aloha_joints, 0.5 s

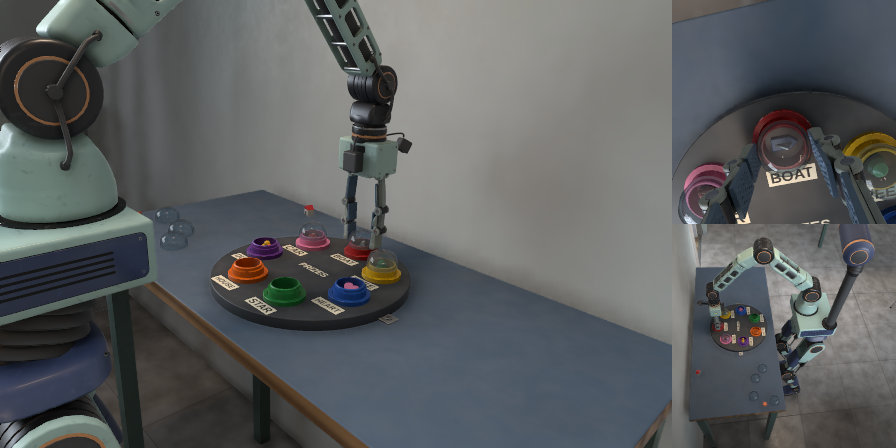R joints 6 43 4 97 -4 40 -3, 551 -23 63, 0 1 -100, 5 -100 -1, 53. Torso joints 416. Base. Camera -154 -673 412, 66 68 -33, 73 -69 4
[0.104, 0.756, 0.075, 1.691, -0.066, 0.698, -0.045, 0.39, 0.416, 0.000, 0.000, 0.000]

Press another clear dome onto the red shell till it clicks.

[0.096, 0.774, 0.069, 1.691, -0.071, 0.674, -0.037, 0.29, 0.415, 0.000, 0.000, 0.000]
